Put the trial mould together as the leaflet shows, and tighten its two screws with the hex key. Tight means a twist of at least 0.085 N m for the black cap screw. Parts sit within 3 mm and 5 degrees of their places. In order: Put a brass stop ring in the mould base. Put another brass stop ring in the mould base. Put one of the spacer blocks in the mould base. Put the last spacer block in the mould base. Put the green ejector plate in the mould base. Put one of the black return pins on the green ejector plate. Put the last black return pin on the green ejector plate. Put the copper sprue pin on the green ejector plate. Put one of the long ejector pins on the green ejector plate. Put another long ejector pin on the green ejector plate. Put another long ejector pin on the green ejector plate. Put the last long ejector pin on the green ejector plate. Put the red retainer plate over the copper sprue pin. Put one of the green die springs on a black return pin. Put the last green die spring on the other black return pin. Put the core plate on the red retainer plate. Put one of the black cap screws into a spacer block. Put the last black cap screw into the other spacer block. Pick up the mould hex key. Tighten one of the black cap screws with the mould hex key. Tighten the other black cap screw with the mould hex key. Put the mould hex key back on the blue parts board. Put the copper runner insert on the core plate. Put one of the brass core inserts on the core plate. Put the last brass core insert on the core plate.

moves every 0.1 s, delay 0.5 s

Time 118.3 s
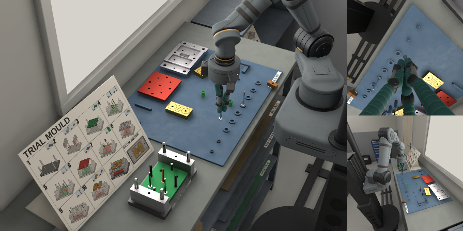C543 R534801586501600501441501419004e579696607

R469488455499479501500
R470488456500479501500
R471492457500480501500
R473508462500482501500
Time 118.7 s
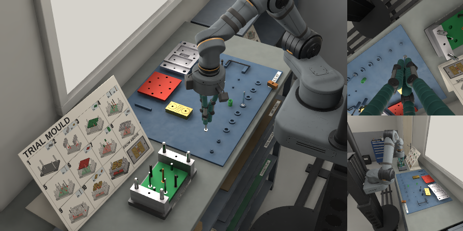C543 R521796566501600501471501404004e566701597

R479525471500486501500
R488538484499492501500
R496543496e495522497
R500535501e498520501
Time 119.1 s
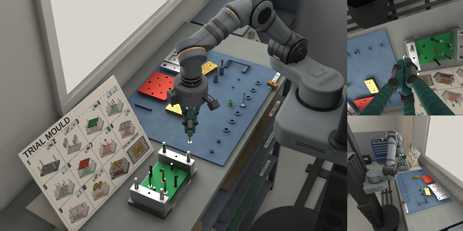C543 R507790546501600500503500400004e551705583

R500523502e500511502
R500512501
hold
hold
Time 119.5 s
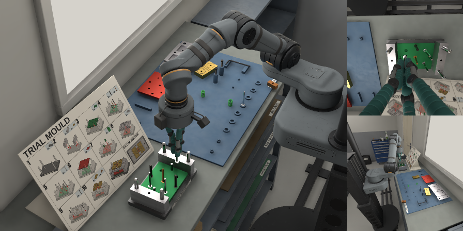C543 R498799533502600501524501403004e541714571

hold
hold
R500503500
R500505500
